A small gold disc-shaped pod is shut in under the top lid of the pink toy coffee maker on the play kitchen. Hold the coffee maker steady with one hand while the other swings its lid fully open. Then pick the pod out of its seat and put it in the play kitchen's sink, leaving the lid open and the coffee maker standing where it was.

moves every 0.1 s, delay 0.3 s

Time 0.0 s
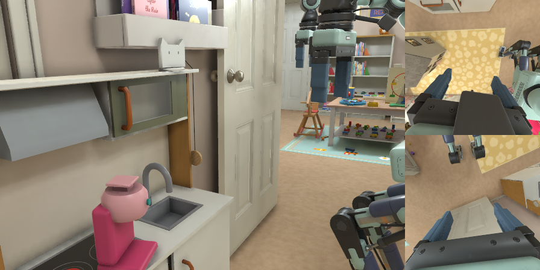C514 R603512565500600500429500429094e677457550 L568523415500600500571500571094e632444449

hold
R500502500 L500502500
R500508500e500508500 L500507500e502507497
R500516500e500516501 L500515500e502516495
R500524500e500525502 L500524500e502524495
R500529500e500527503 L500530500e501527496
R500532501e500528503 L499532501e500528497
R500530501e500528503 L499529501e500528499
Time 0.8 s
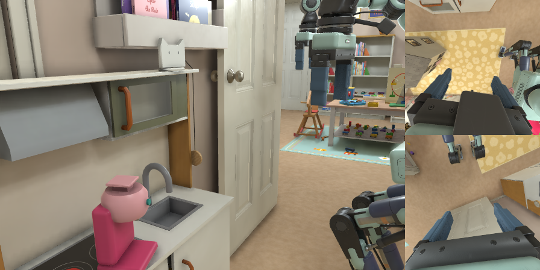C514 R603515565500600500429500429094e677459550 L568525415500600500571500571094e632446448

R499528500e499528503 L500527500e500528500
R499525500e500527503 L500525500e500528501
R500524500e500527503 L500525500e500527501
R500523500e500526503 L500524500e500527501
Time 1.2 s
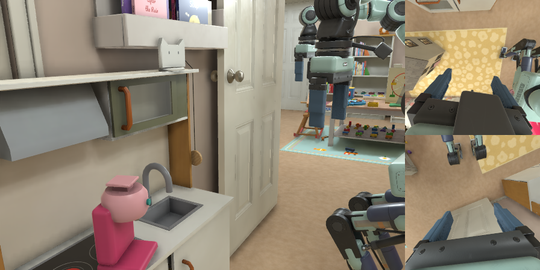C514 R603526565500600500429500429094e677469551 L568536415500600500571500571094e632456447

R500524500e500525503 L500524500e501527500
R500524500e500525503 L500524500e501526500
R501523500e501524504 L500523500e502525499
R501518499e501522503 L501519500e503524499
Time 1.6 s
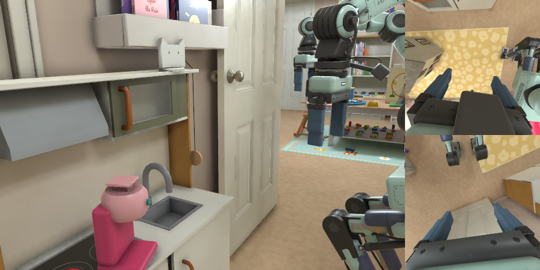C514 R603535565500600500429500429094e677479553 L568546415500600500571500571094e632466447

R501512499e501516502 L501513499e503517497
Le503509497
hold
hold
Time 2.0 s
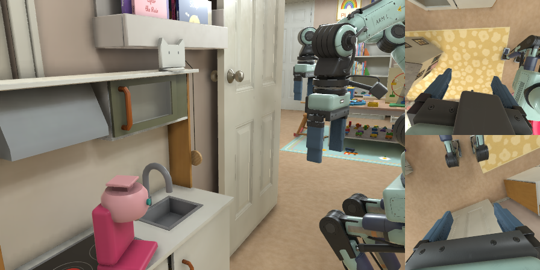C514 R603543565500600500429500429094e677488554 L568554415500600500571500571094e633475447

hold
hold
L493503501499501504500
L484506501497502509492
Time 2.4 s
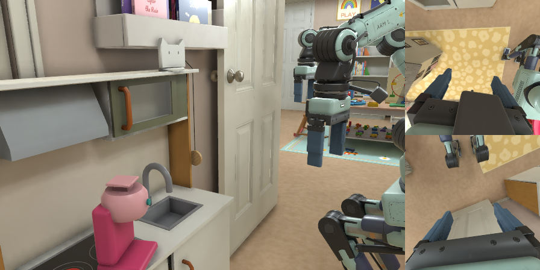C514 R603544565500600500429500429094e677490554 L568555415500600500571500571094e633477446

L467511502494504518500
L453515503492505525493
L440518504490507532500
L433519505488508536494
L429519506486508538500
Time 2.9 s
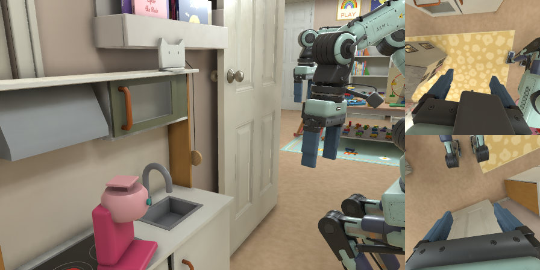C514 R603545565500600500429500429094e677490554 L563557415490599497572509569086e634477446

L428518508484506537496
L434515510484503532500
L442512511485501526500e450514521
L448511509485499522500e451519512
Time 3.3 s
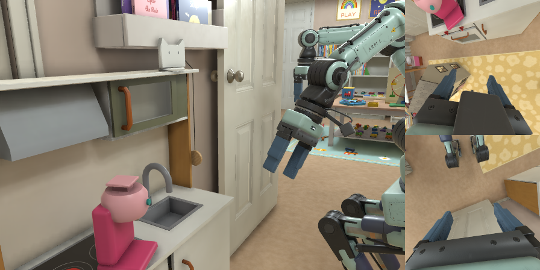C514 R603545565500600500429500429094e677490554 L540564416451586486566547558073e632478445

L445512509483496521500
L438513512479493521500
L433513516476489520500
L432513518474486519500
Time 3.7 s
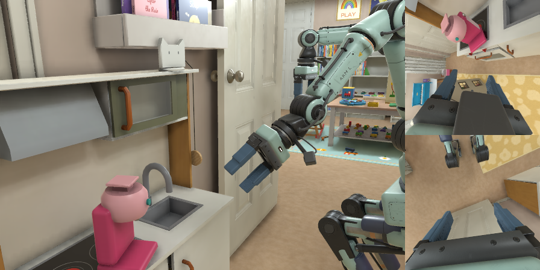C514 R603545565500600500429500429094e677490554 L518569420424560474545577545069e615483451

L436513520475486517500
L441512520477487516500e442575524
L455509516482489513500
L469507511488492509500
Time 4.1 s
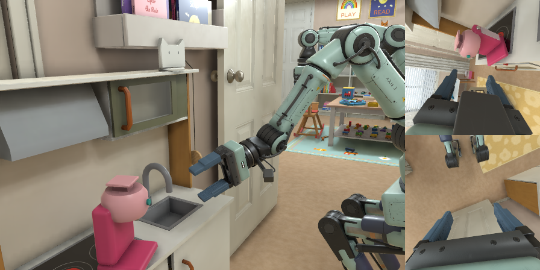C514 R603545565500600500429500429094e677490554 L495573425417530452520595525069e592498454

L484503506493496505500
hold
hold
hold
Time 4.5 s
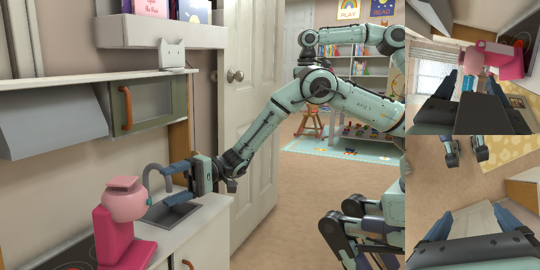C514 R603545565500600500429500429094e677490554 L477577430423504437502600503069e575521461

L497501499
L495501497
L490501493
L487501489500501500500
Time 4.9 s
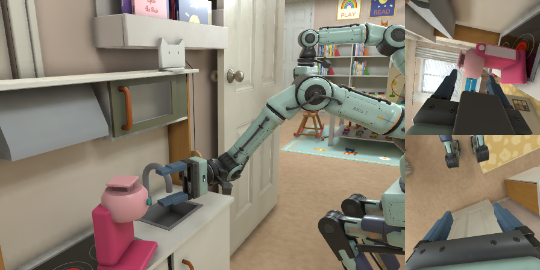C514 R603545565500600500429500429094e677490554 L476577431423500436500600500069e574524462

L484502487
L484502487
L487502491500501500500
L491501493
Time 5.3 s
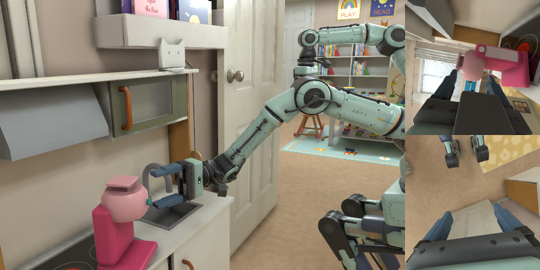C514 R603545565500600500429500429094e677490554 L472577428423500436500600500069e573526462

hold
hold
hold
L499499499500500500493
